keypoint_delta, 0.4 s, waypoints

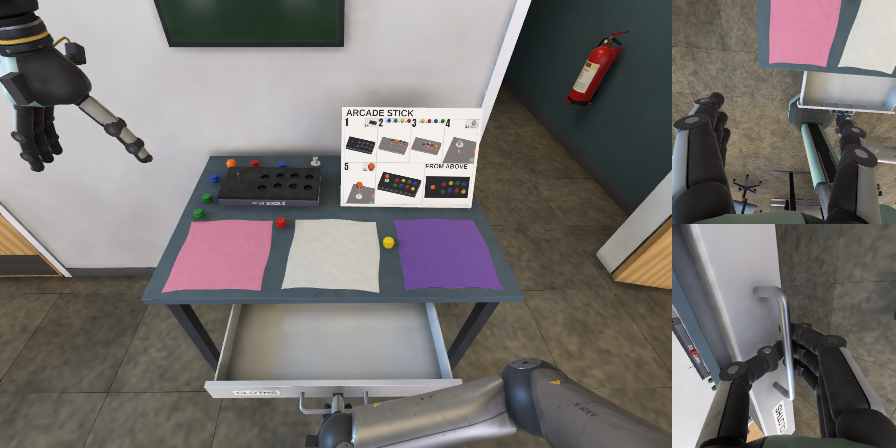R 5 762 202, 1 71 71, -1 71 -71, 0, tips 0 -4 142, 23 4 146, 0 7 147, -23 5 145. L -373 270 421, 0 100 0, 100 0 0, 126, tips 0 76 145, 23 -74 147, 0 -74 147, -23 -74 147. Base. Head 0 45. Camera 1495, 0 71 70, 100 0 0

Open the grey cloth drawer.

R499497493498500500498500500t500519488i500485492m500486493r500489495 L500500499 E499500
